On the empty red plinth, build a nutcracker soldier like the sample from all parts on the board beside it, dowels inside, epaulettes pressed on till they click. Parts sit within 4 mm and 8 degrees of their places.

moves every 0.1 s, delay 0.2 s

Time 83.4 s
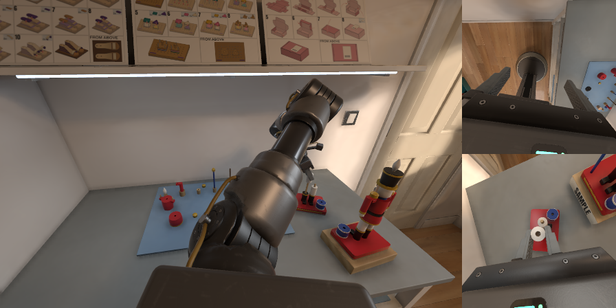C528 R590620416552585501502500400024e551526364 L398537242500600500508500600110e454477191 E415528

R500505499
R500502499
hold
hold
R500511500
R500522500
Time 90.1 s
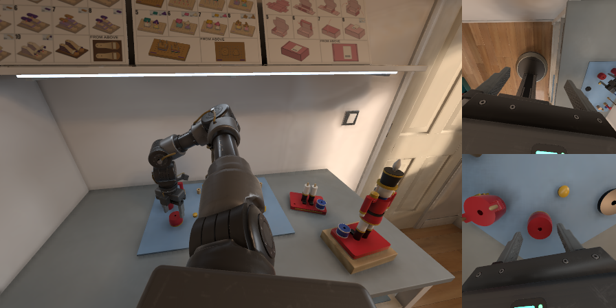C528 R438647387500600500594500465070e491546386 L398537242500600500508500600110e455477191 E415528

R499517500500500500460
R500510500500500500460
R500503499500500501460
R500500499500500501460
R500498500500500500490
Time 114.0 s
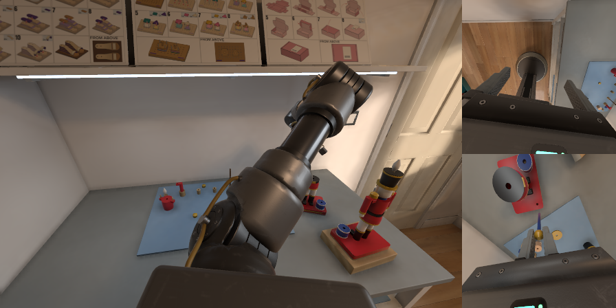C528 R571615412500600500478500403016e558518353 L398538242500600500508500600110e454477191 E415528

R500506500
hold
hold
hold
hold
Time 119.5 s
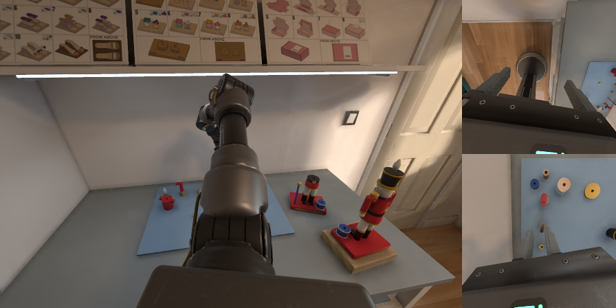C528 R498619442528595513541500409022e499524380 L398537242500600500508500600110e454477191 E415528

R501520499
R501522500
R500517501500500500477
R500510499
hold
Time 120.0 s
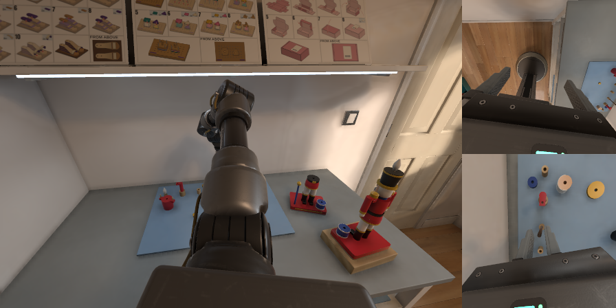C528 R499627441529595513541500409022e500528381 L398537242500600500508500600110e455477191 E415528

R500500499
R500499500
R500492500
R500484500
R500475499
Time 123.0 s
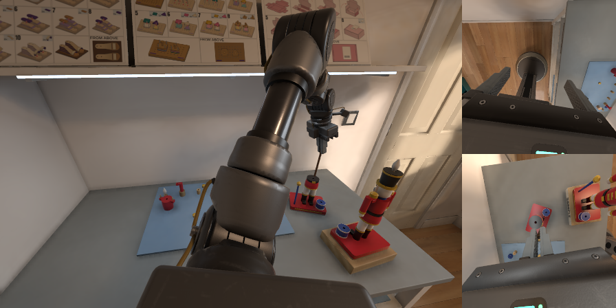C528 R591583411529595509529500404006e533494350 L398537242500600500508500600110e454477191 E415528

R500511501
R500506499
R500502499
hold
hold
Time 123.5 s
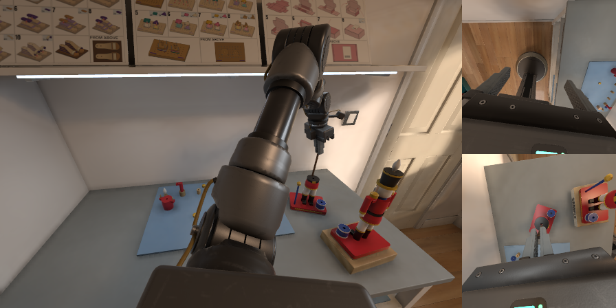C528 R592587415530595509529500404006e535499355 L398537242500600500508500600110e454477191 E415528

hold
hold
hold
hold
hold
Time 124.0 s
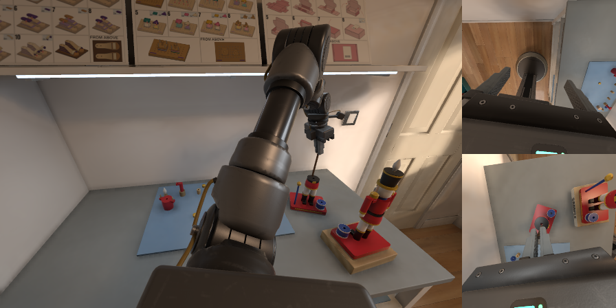C528 R592587415530595509529500404006e535499355 L398537242500600500508500600110e454477191 E415528

R504501500
R507503501
R506506501
R503509500
R501509499
R500508499
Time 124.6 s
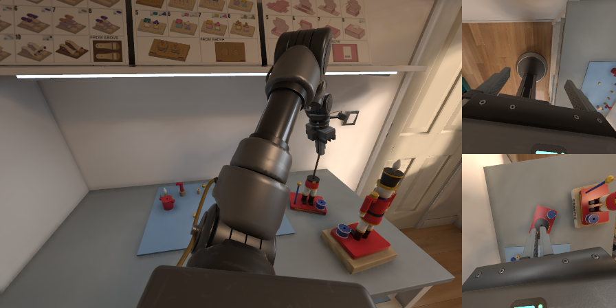C528 R593588415530595509529500404006e536500355 L398537242500600500508500600110e454477191 E415528

hold
R500502500
R500500500
hold
hold
R500500500
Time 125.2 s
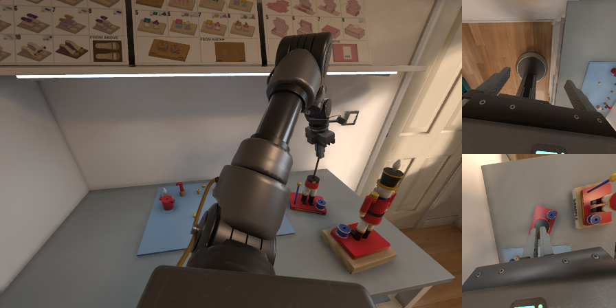C528 R594592415530595509529500404006e537502356 L398538242500600500508500600110e454477191 E415528

R500502500
R500507499
R500512499
R500513500
R500511500
R500506500
hold
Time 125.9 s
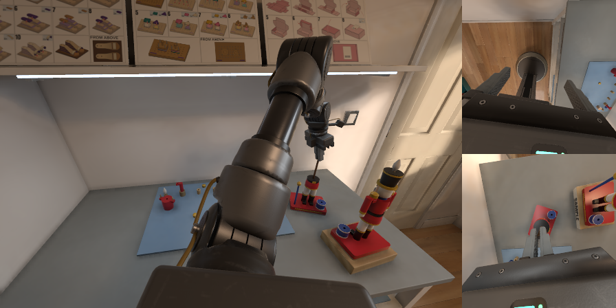C528 R594595415530595509529500404006e538503357 L398538242500600500508500600110e455477191 E415528

hold
R500502500500500501500
hold
hold
R500500500500500500500
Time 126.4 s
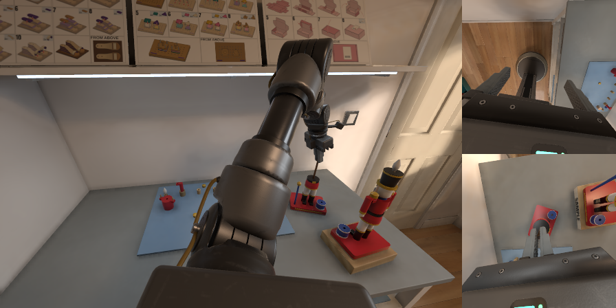C528 R594597415530595509529500404006e539504357 L398538242500600500508500600110e455477191 E415528

hold
hold
hold
R500500500500500500511
hold
hold
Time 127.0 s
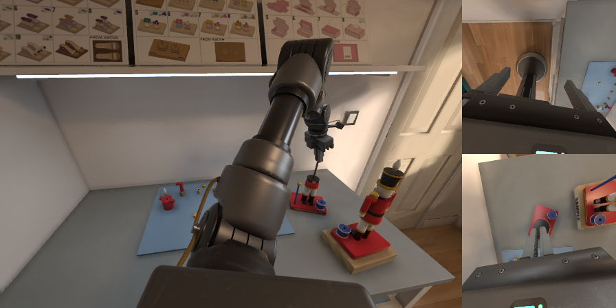C528 R594597415530595509529500404006e539504357 L398538242500600500508500600110e454477191 E415528

hold
R500497499
R500489499
R498480499
R496474501500499500500
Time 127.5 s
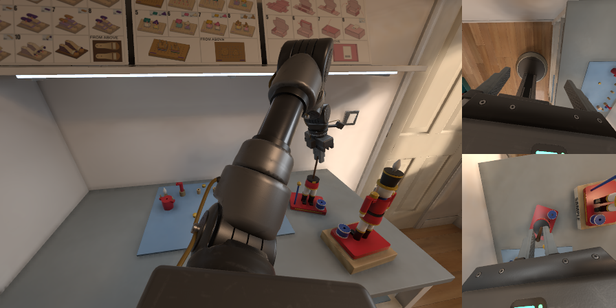C528 R594596415530595509529500404017e539504357 L398537242500600500508500600110e454477191 E415528

R488476503500496500506
R473490509500492499500
R457507514500488499512
R447521517501484499500
R443527517501480499507
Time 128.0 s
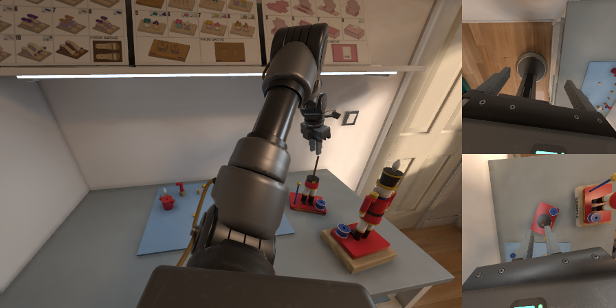C528 R586588418530595511536500407029e533498355 L398537242500600500508500600110e454477191 E415528

R439532517501476499500
R438532516501474498506
R435531514502470498500
R433529512502468499506e476504511
R432526510502466499500
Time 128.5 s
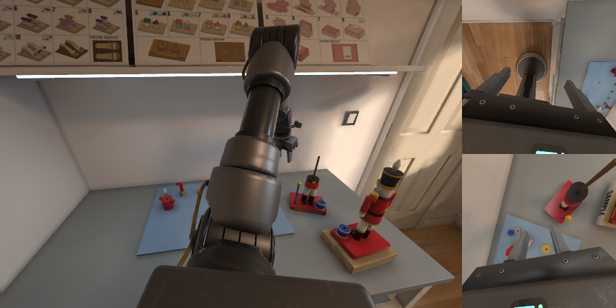C528 R557602426526594524569500427042e522498359 L398537242500600500508500600110e454477191 E415528

R432523507502464499506
R434519504503463500500
R435516501503462500506
R436514498503463500500
R437513496503463501505
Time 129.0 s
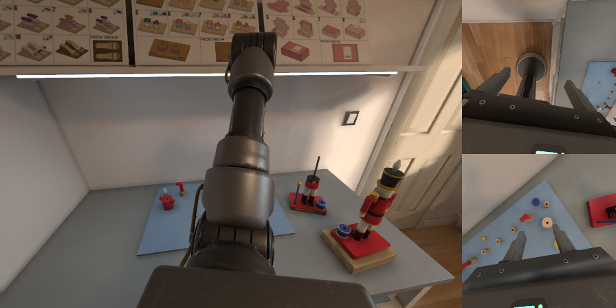C528 R523614430508592538598500481060e512500364 L398538242500600500508500600110e455477191 E415528

R439512495503463501500
R441510494503462501500e494509508
R441510491502462502500e493511509
R442510489502462502500
R441510488502462503500
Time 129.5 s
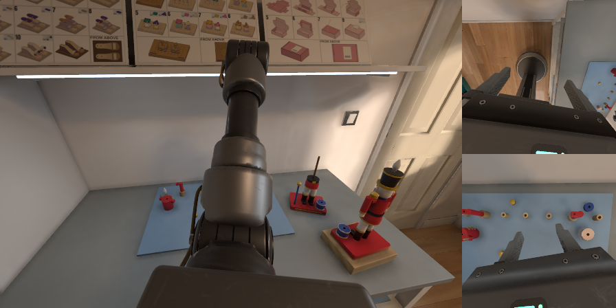C528 R491621427481590539589499545065e508503367 L398538242500600500508500600110e454477191 E415528

R441508487502462503500
R440508485502462503500
R437508484501462503500
R435508482501462503500
R435507481501464503500e476522512
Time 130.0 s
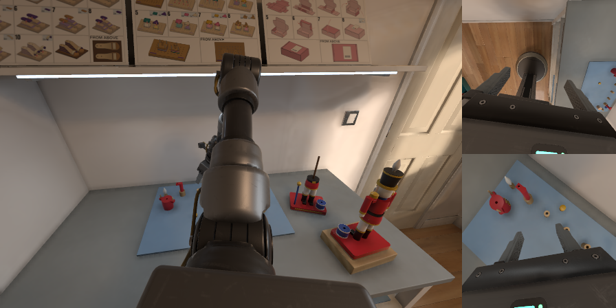C528 R461626421457588520542500591065e504510373 L398537242500600500508500600110e454477191 E415528

R436507480500467503500e473523511
R440507482500472503500e472524510
R448509484500478502500
R460512487500484502500
R477515492500490501500
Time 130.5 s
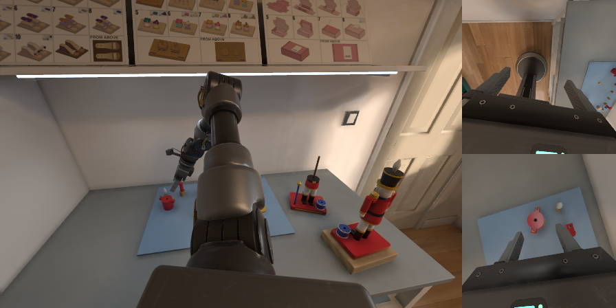C528 R430629412449586493486500599065e492522378 L398537242500600500508500600110e455477191 E415528

R490515497
R497510500
R500505500500500501500
hold
hold
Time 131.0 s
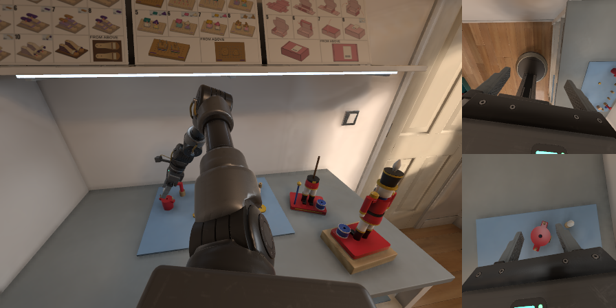C528 R421636409449585486474500597065e485530381 L398537242500600500508500600110e455477191 E415528

hold
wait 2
R502502498
R504505498
R504512498
R502518499
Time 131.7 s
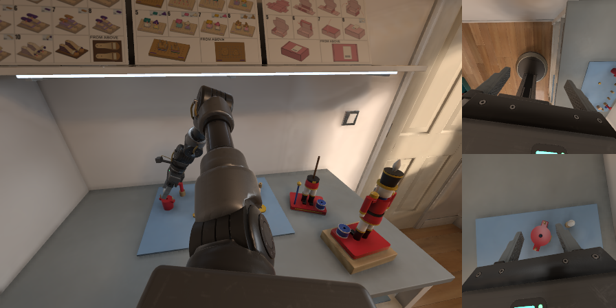C528 R421637409449585486474500597065e485531381 L398537242500600500508500600110e455477191 E415528

R501521500
R500520500
R500517500
R500513500500500500460
R500507500500500500460
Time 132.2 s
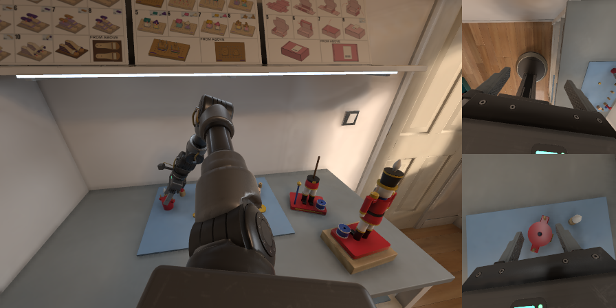C528 R422646408449585486474500597065e486537383 L398537242500600500508500600110e455477191 E415528

R500502499500500500460
R500500499501500500460
R500498499501500500490
R500487500500500500490
R500472500500501500490
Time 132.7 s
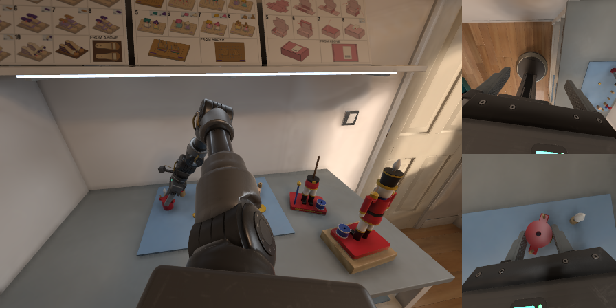C528 R422648409449585486474500597049e485541384 L398537242500600500508500600110e454477191 E415528

R505458502500503500500
R514451504500505500500
R532454511500510500500
R550460518500515500500e528462486
R564468522499520500500e533466485
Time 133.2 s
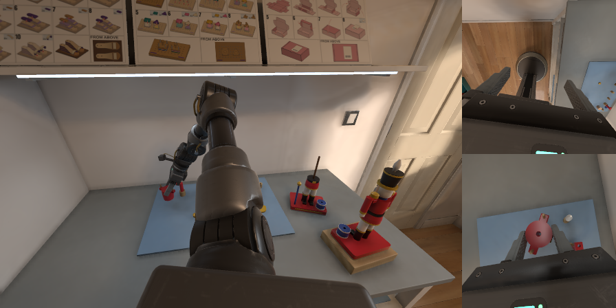C528 R426631410448585489479500598049e488528381 L398538242500600500508500600110e455477191 E415528

R569472524499523500500
R573476524499526499500
R575478523499529499500
R578481523499532499500
R579483522500534499500
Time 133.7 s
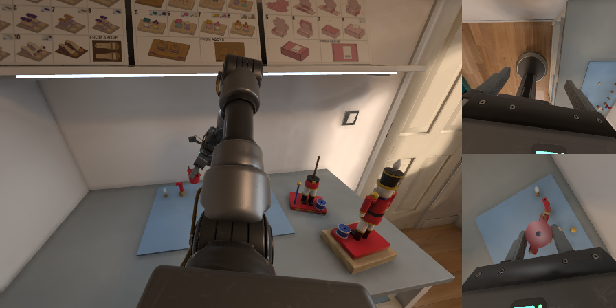C528 R454617420447585506512501599049e505511373 L398537242500600500508500600110e454477191 E415528

R580485520500536498500
R580487518500538498500e520485483
R580489515500540498500
R580491513500541499500
R578492510501541499500
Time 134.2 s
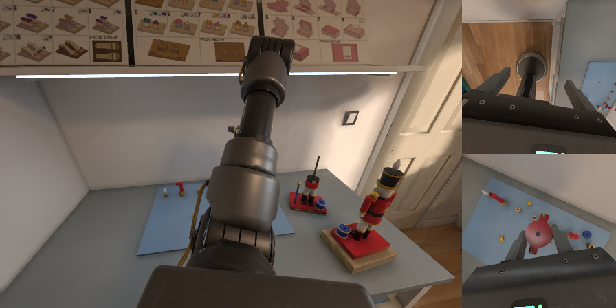C528 R498608432464586536572501569049e520502364 L398537242500600500508500600110e454477191 E415528

R579493508501542498500
R578492506501543498500
R577492504501543499500
R577491503501543499500
R578489501501542499500
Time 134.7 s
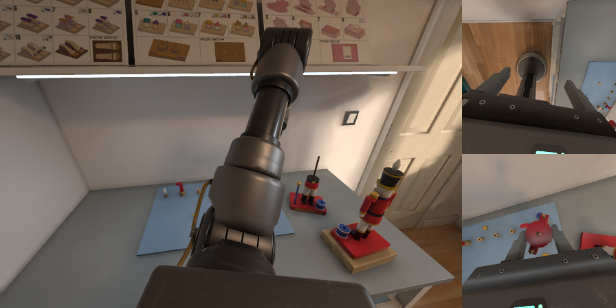C528 R534605436495586551599500511049e527499358 L398537242500600500508500600110e454477191 E415528

R578485499500541499500
R577481496500541499500e503509507
R575472492501540499500e504508505
R570464486501538499500e505505502
R558455478501534500500
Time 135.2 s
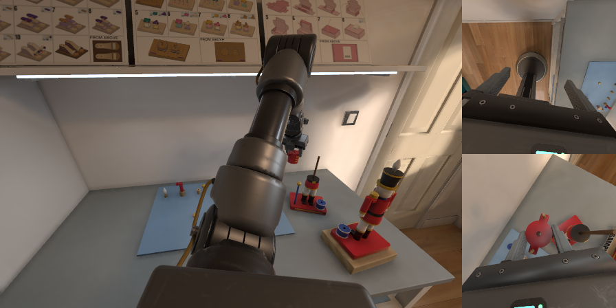C528 R577598435534585540577499436049e531502359 L398538242500600500508500600110e454477191 E415528

R546451471500529500500
R532454468500523499500
R521465469500517499500
R510487479500510500500
R505506490500506500500
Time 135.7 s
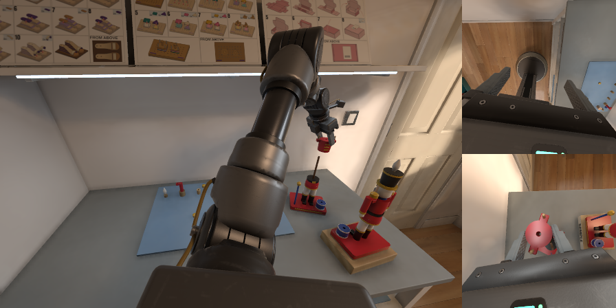C528 R602577423550585519536500407049e533500357 L398538242500600500508500600110e454477191 E415528

R502513497
R500510500
hold
R499500499
hold
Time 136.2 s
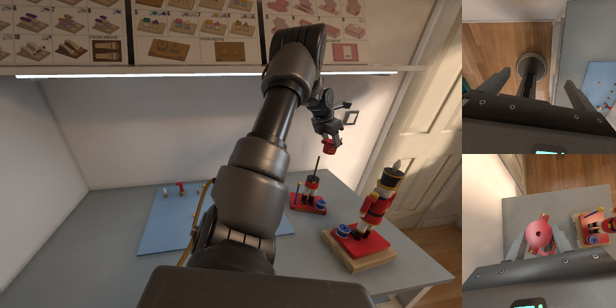C528 R604578418551585515528500404049e533499355 L398538242500600500508500600110e454477190 E415528

hold
hold
R491501498
R482501495
R479500493499500500500
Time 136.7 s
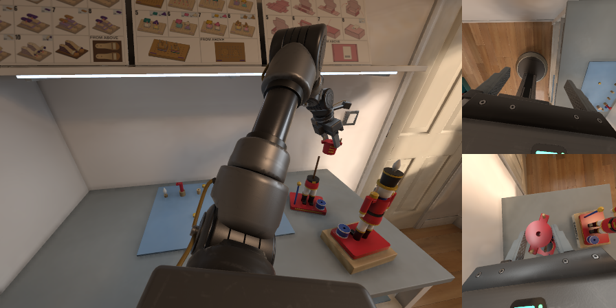C528 R604578418551585515528500404049e533499355 L398538242500600500508500600110e454477191 E415528

R481499493
R484500495
R487502496
R493505498
R497507499
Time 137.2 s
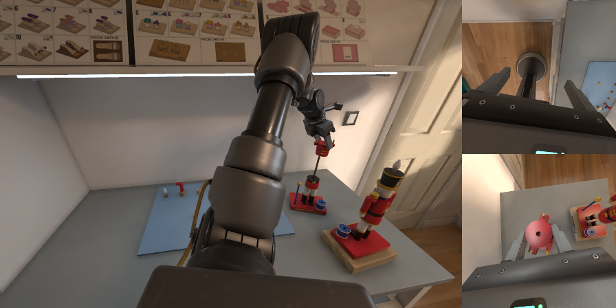C528 R595579416551585515528500404049e529495354 L398538242500600500508500600110e455477191 E415528

R499509499500499500500
R500508500
R500505500
hold
hold
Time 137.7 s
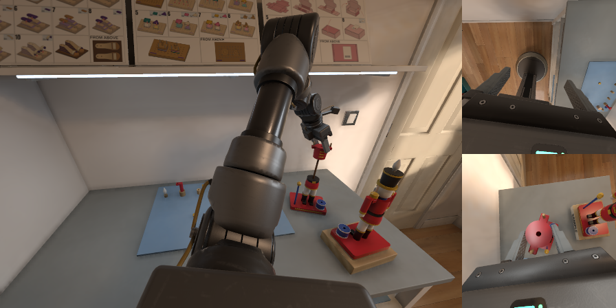C528 R593583415551585515529499404049e528495354 L398538242500600500508500600110e454477191 E415528

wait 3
R501499499
hold
R500499499
hold
hold
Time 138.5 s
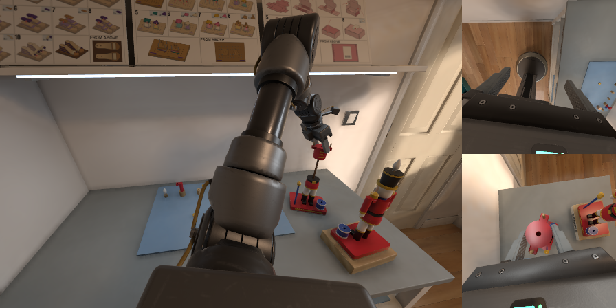C528 R594583415551585515529499404049e528495354 L398538242500600500508500600110e454477191 E415528

R500513500
R500526500
R500534500
R500533500
R499532500501501500500
R499528500
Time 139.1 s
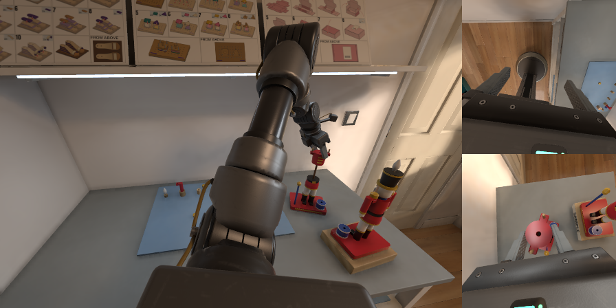C528 R594591415551585515529500404049e531498357 L398538242500600500508500600110e454477191 E415528

R499525499e502514511
R500523499
R500520500
R500517500
R500510500
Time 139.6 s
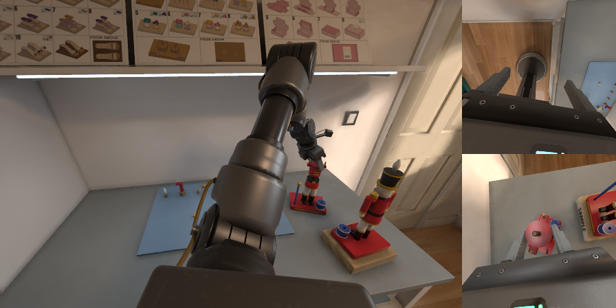C528 R593605415551585515528500404049e533506362 L398538242500600500508500600110e454477191 E415528

R500503499
hold
hold
hold
R500502500499500500512
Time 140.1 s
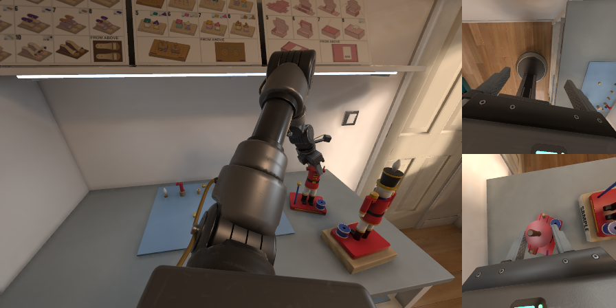C528 R594609416551584516528501404049e534508364 L398538242500600500508500600110e455477191 E415528

hold
hold
hold
R500494499
R500484499
R500473499
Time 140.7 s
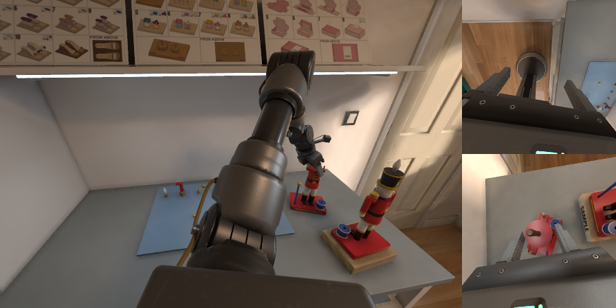C528 R593610415551585515528500404061e534509364 L398537242500600500508500600110e454477191 E415528

R500465499
R500460500
R500458500
R491466503500497501497
R475483508500493501500
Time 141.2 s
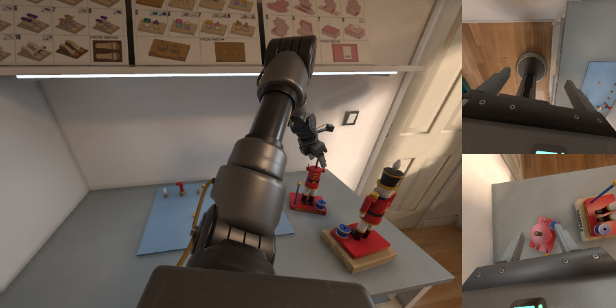C528 R593597415551584515528500404061e531501359 L398538242500600500508500600110e455477191 E415528

R462502514499489502496
R454517519499485502500
R452528524498481503497
R450536527498477503500
R451539529497473503497
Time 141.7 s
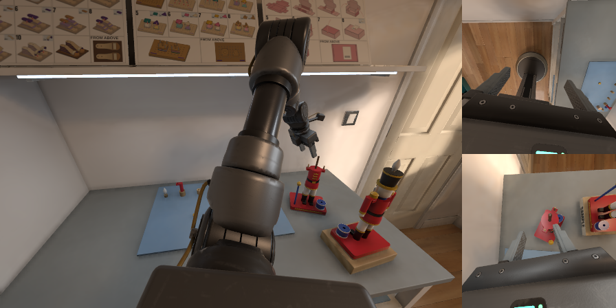C528 R580591420547586521541500409055e525496357 L398538242500600500508500600110e455477191 E415528

R451541530496470504500
R453542531495469504500
R454543531495469504500
R457545531495470504500
R460547532495470504500
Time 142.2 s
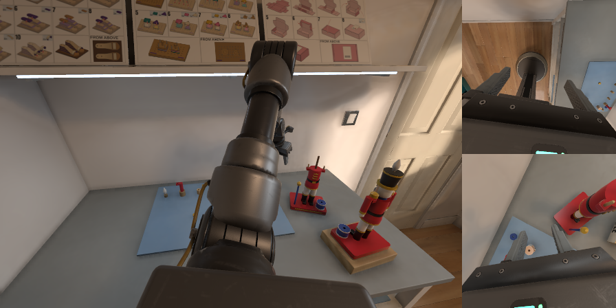C528 R556610435529590533578498438049e523505366 L398537242500600500508500600110e455477191 E415528

R464548532495472503497
R468548531496475502500
R474546528497480502500
R481542523497485501500
R488535516498490500500
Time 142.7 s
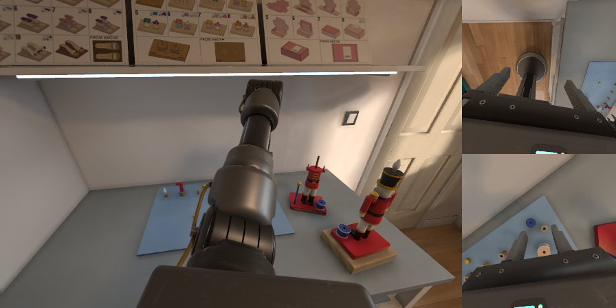C528 R536634451506594533599499483046e521527379 L398537242500600500508500600110e454477191 E415528

R494527508500495500500
R498517502501498500500
R500509500
R501504499500500500500
hold
